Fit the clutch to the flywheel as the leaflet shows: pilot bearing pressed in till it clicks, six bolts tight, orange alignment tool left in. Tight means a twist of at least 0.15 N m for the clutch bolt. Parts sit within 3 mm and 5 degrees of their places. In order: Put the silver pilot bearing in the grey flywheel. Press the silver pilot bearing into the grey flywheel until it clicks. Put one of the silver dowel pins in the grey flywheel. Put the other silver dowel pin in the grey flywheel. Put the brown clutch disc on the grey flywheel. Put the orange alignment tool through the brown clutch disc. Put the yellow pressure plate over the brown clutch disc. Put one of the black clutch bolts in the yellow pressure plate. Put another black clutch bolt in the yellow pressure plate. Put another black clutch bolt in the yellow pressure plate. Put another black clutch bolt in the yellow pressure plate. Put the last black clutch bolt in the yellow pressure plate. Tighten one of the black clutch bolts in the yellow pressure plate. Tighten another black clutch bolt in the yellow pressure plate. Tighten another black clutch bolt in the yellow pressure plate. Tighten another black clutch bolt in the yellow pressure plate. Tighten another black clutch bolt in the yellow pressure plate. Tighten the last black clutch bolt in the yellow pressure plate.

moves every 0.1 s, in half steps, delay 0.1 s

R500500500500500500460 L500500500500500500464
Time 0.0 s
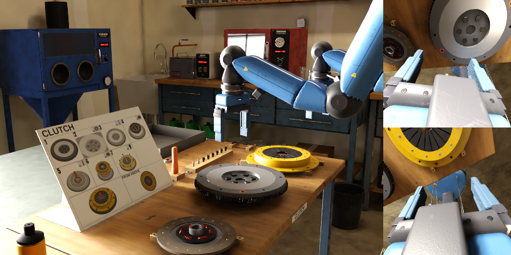C513 R616582623500600500577500564094e679547580 L530582548500600500577500564094e595547509

R503498508500500500460 L503494508502500502500
R510498523500500500460 L509486517503498504500
R517496544 L517474534505498505500
R526494567500500500466 L526462553509498509500
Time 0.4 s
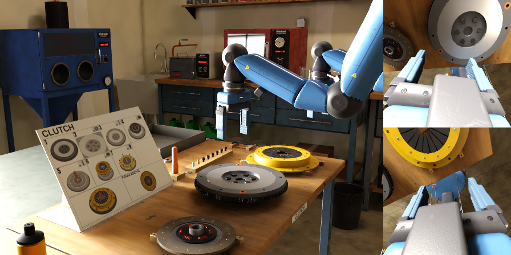C513 R617582626500600500577500564077e679547581 L531580550498600501577501564080e596548509

R533492586 L533452570514496510500
R537492600 L536444579514494512500
R540492603 L536442579514494512500
R540492603 L533448570514496512500
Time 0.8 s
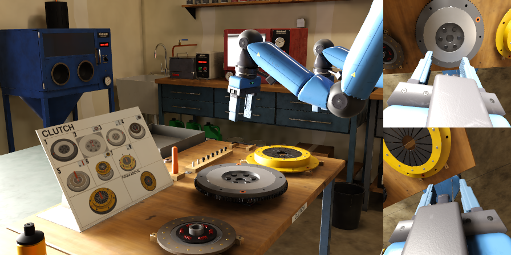C513 R625580646500600500577500564050e678544589 L538569565490599511574501567058e599548512

R540490603 L525460555511498508500
R540490603 L516472538507498505500
R540490603 L509484521505498503500
R538490605
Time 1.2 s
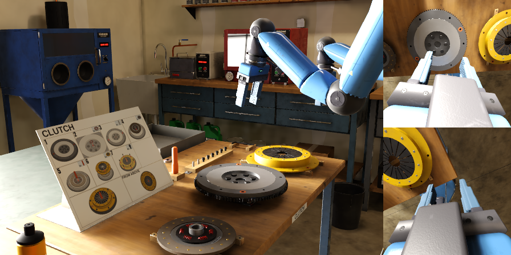C513 R634579668500600499577500564050e678538602 L544561576483597517573500568058e600547517

R538490605
R540490603
R537492598
R534492588
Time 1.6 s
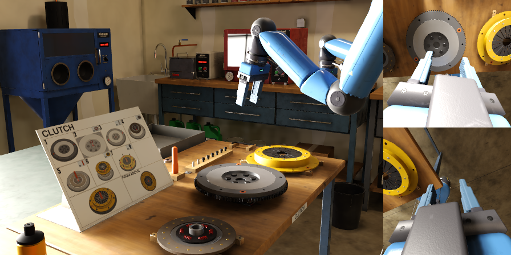C513 R644577691500600499577500564050e678528618 L544561576483597518573500569058e600547517

R527492569
R517494548
R508496527
hold
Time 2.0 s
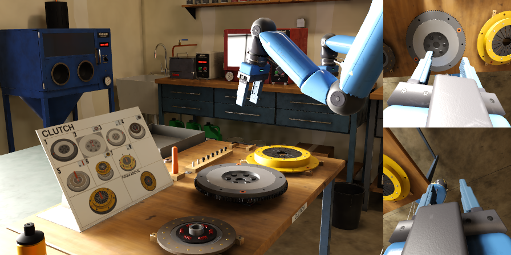C513 R649576705500600499577500564050e679515630 L544561577483597518573500569058e600547517

hold
hold
hold
B501500503
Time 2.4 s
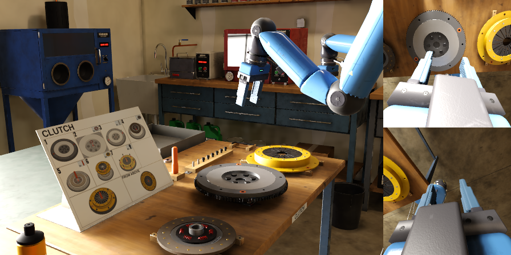C513 R649575705500600500577500564050e679514631 L544561576483597518573500569058e600547517

B504499510
B509498519
B513497528
B517496537
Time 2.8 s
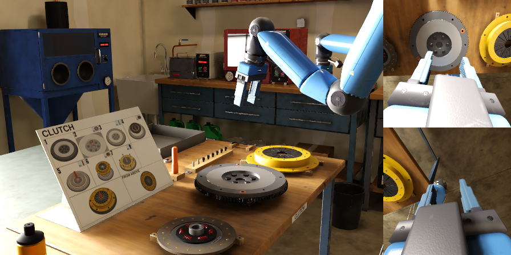C513 R641575706500600500574500567050e674514632 L541561573482597517570500572058e599547516

B520495545
B524495553
B526495559
B528494564
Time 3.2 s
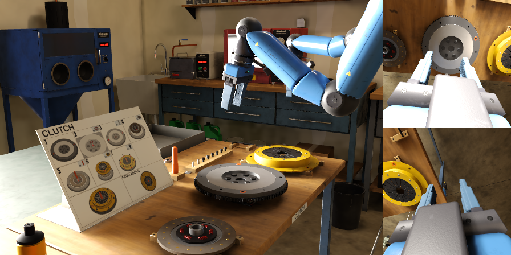C513 R607576707500600500564500577050e654514639 L528561561480597514559500581058e595547513

B530494568
B532494571
B532494572
B532494572
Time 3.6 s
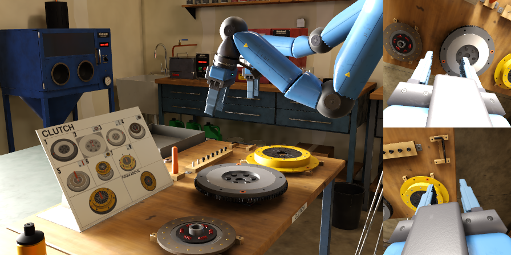C513 R561576700500600500546500589050e621514643 L514561540477597510540500591058e589547508

B532494571
B531494569
B528494565
B526494559
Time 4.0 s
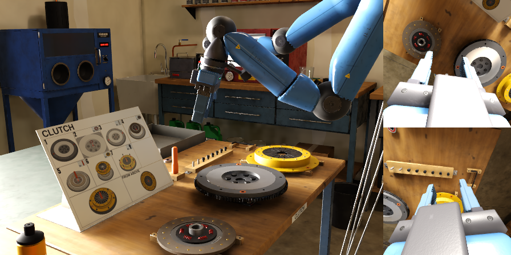C513 R516576682500600500526500596050e587514639 L504561516476597505520500598058e585547501

B524495553
B521496546
B516496538
B513496530
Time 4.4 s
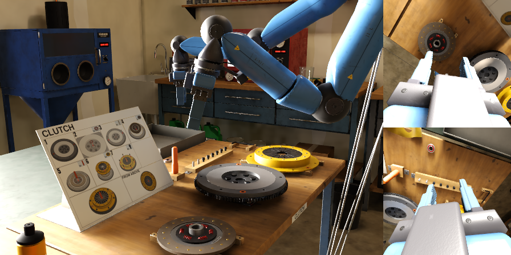C513 R486576664500600500511500599050e562514632 L500561498476597501505500600058e583547495

B509498521
B505499511
hold
hold
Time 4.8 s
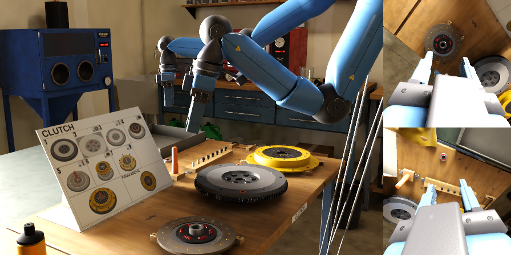C513 R477576656500600500506500600050e552514628 L499561492476597500499500600058e582547493

hold
hold
hold
hold
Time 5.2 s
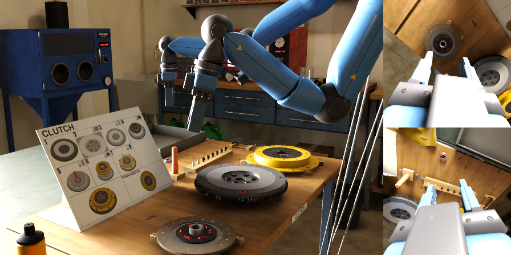C513 R478575657500600500506500600050e552514628 L500561492475597500499500600058e582547493

R500502500 L500502500
R502508500e500510500 L502510500e500510500
R502520500e500522500 L502520500e500522500
R500530500e500534500 L502530500e498534500
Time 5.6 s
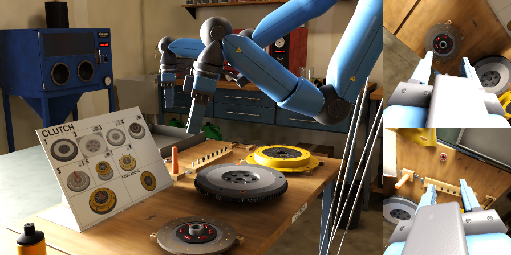C513 R477577657500600500506500600050e552515628 L500562492475597500499500600058e582548493

R498540500e500540500 L500538500e498540500
R500548500e500542500 L498548500e502544500
R500552500e500540500 L498554500e506542501
R500544500e500538500 L500544500e502540500
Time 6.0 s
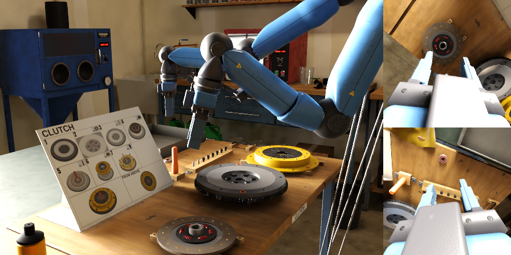C513 R477587657500600500506500600050e552523628 L500573492475597500499500600058e582556493

R500538500e500540500 L502536500e500540500
R502538500e500542500 L502536500e500540500
R502540500e500542500 L500540500e500540500
R500540500e500540500 L500542500e500540500
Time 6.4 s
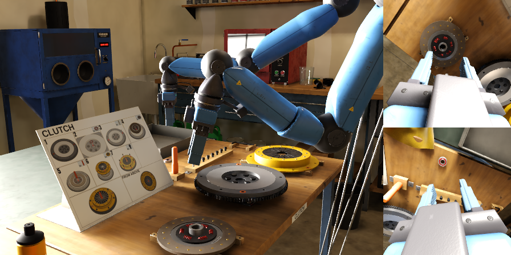C513 R478596657500600500506500600050e552532628 L500582492475597500499500600058e583565493

R500538500e500540500 L500540500e500540500
R500540500e500540500 L500538500e500540500
R500538500e500540500 L500536500e498540500
R500538500e500542500 L500538500e498540500
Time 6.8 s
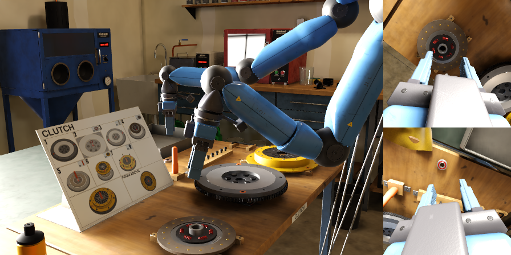C513 R477605657500600500506500600050e552540628 L500591492475597500499500600058e583574493

R500540500e500542500 L500542500e500542500
R502540500e500542500 L502540500e500542500
R500540500e500542500 L502540500e500540500
R500542500e500540500 L500540500e500540500
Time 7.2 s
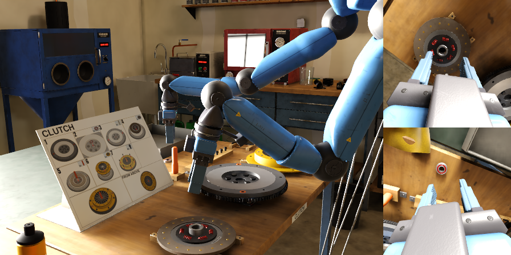C513 R477614657500600500506500600050e552550628 L500600492475597500499500600058e583583493

R500540500e500540500 L500540500e500540500
R502538500e500542500 L500538500e500540500
R502532500e500542500 L500534500e496540501
R500524500e500538500 L500524500e494536499
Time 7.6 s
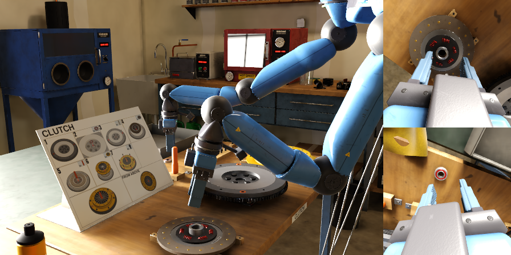C513 R478623657500600500506500600050e552559628 L500609492475597500499500600058e583592493

R500512500e500522500 L502512500e496520501
Re500506500 L502504500
hold
hold
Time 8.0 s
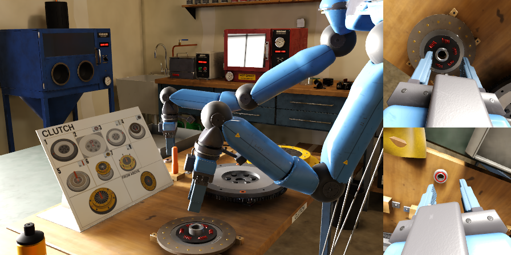C513 R477625657500600500506500600050e552564628 L500611492475597500499500600058e582597493

hold
hold
R498492498
R493482493
R483486478500496500500
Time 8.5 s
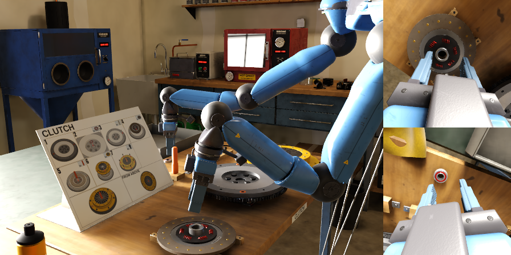C513 R477625657500600500506500600050e552564628 L500611492475597500499500600058e582597493

R475498469500494500500
R480510475500496500500
R488516488
R498512498
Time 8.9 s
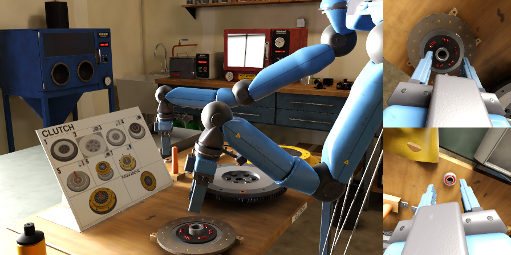C513 R473624652500600500503500600050e548559626 L500611492475597500499500600058e582597493

hold
hold
R500500500
hold
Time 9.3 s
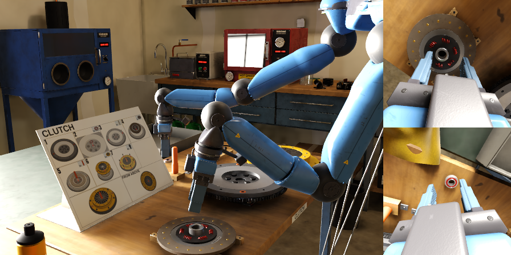C513 R473626651500600500503500600050e548559626 L500611492475597500499500600058e582597493

hold
R503506504500498500494
R505516509
R506524511
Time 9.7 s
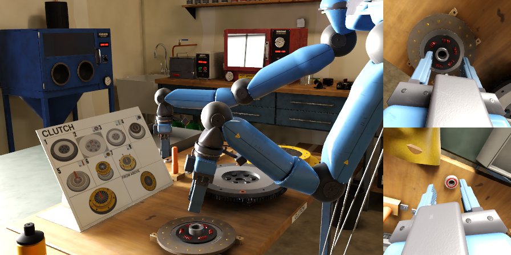C513 R472626651500600500503500600050e548558626 L500611492475597500499500600058e582597493

R506528511
R503526506
R500520502
hold
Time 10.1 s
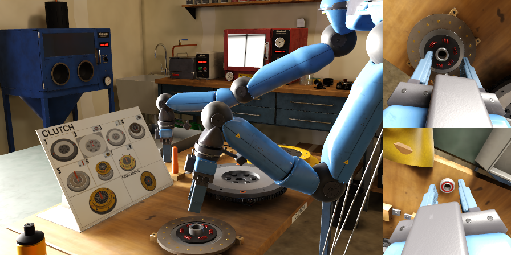C513 R474632654500600500502500600044e547557627 L500611492475597500499500600058e582597493

hold
R502500500
hold
R500500500
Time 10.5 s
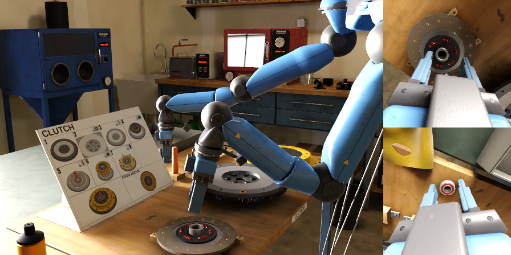C513 R474633654500600500502500600044e547556628 L500611492475597500499500600058e582597493

hold
hold
R500500500500500500460
R500500500500500500460
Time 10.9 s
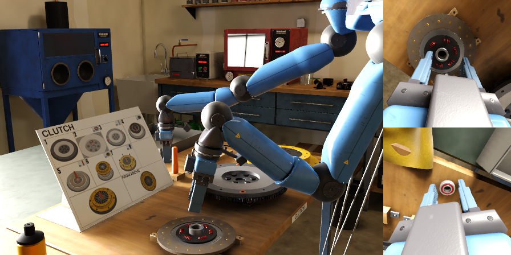C513 R474633654500600500502500600044e547556628 L500611492475597500499500600058e582597493

R500498500500500500460
hold
hold
R502500500500500500466
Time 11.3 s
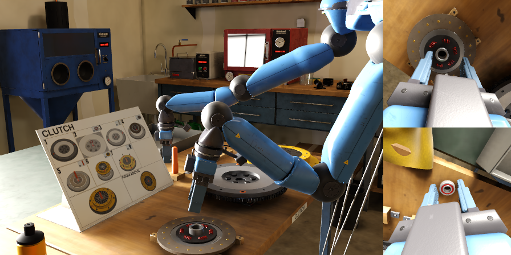C513 R474633654500600500502500600034e547556628 L500611492475597500499500600058e582597493

hold
hold
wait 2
R500498500 L500496500
R500490500e502494500 L500488500e500490500
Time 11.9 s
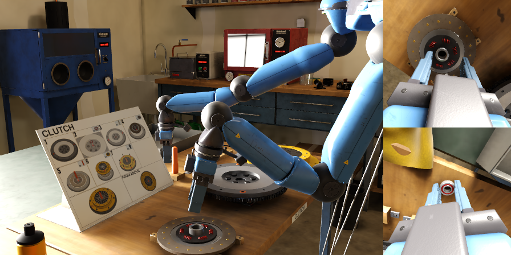C513 R474633654500600500502500600030e547556628 L500611492475597500499500600058e582597493

R500478500e502482500 L500478500e500478500
R502466500e502468500 L500468500e502466500
R502456500e502462500 L502458500e500460500
R502448500e504466499 L502450500e496458501
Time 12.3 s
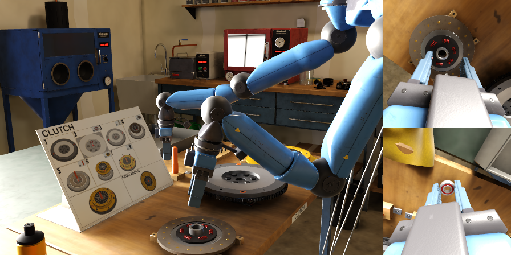C513 R474630654500600500502500600030e547552628 L500608492475597500499500600058e582593493

R500450500e504468499 L500450500e496458501
R500456500e502464500 L500456500e498460500
R500460498e500462500 L500460500e500460500
R500462498e500460500 L500462500e502462500
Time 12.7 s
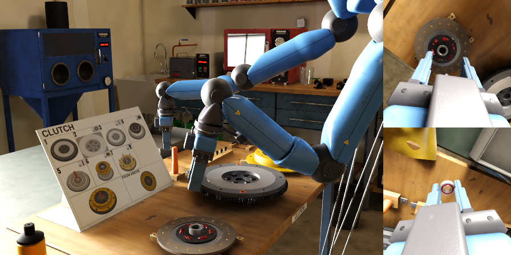C513 R474618654500600500502500600030e548545627 L500596492475597500499500600058e581583493

R500460500e500460500 L502460500e500460500
R500460500e500460500 L502462500e502460500
R502460500e502462500 L500460500e500460500
R502462500e500460500 L500462500e502460500
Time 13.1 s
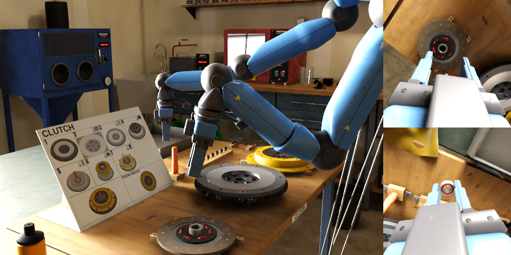C513 R474611654500600500502500600030e548536627 L500589492475597500499500600058e581575493

R500460500e500458500 L500460500e502460500
R500458500e500460500 L502460500e500460500
R500458500e500462500 L500458500e500460500
R500460500e500462500 L500460500e500460500
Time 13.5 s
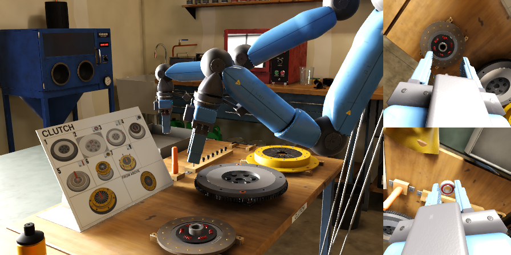C513 R474601654500600500502500600030e548527627 L500579492475597500499500600058e581566493

R500462500e500462500 L500462500e502462500
R500462500e500462500 L502464500e502462500
R500462500e500462500 L502462500e502462500
R500462500e500462500 L500462500e500462500
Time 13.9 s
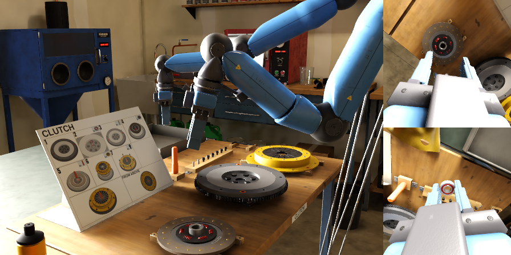C513 R474593654500600500502500600030e548519627 L500570492475597500499500600058e581558493

R502464500e500462500 L500466500e502462500
R502472500e498454500 L500472500e506462501
R500484500e496466503 L502484500e506474501
Re498486500
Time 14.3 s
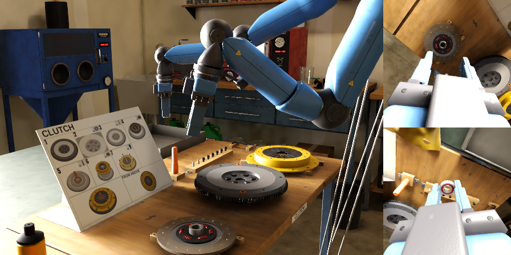C513 R474585654500600500502500600030e547509627 L500563492475597500499500600058e582549493

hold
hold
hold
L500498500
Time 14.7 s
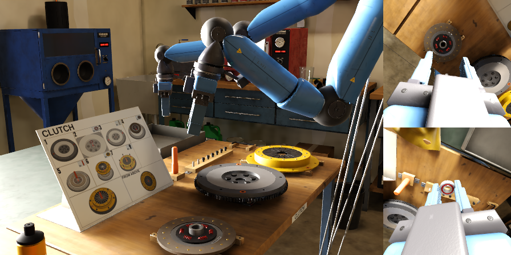C513 R474585654500600500502500600030e547508628 L500563492475597500499500600058e582548493

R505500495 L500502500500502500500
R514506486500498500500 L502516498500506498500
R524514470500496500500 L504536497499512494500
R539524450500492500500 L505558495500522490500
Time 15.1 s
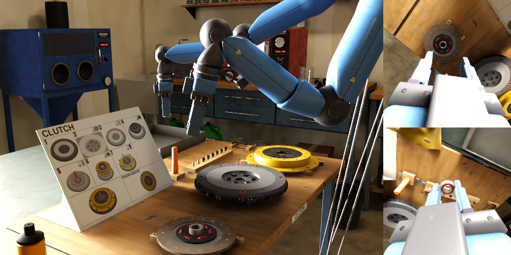C513 R475585652500600500502500600027e549511626 L500564492476597500501500600058e582549493

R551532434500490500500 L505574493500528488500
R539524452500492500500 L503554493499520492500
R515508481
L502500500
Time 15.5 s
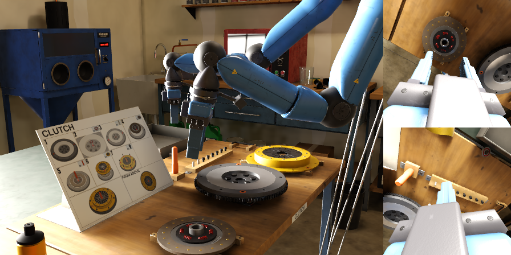C513 R483591641500600500496500600000e560528619 L501577491484599503518500598058e584549492

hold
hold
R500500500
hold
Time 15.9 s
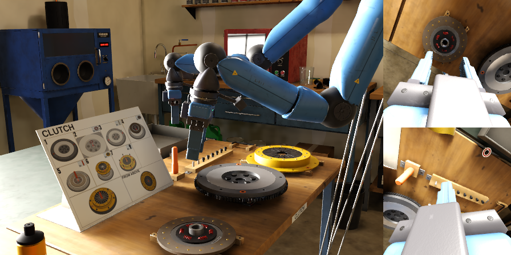C513 R483591641500600500495500600000e560528619 L501578491484599503518500598058e585549492

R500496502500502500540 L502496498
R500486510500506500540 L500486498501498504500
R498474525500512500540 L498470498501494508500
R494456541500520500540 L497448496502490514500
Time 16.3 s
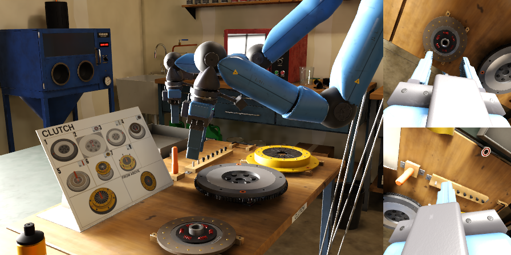C513 R483590642500600500497500600000e560528619 L501576490482598503517500598058e585549492

R491438558500528500540 L497428494501486520500
R490426568500534500537 L497410492502482524500
R491420574500536500500 L497404490502482526500
R489418576500538500500 L497410490500484524500
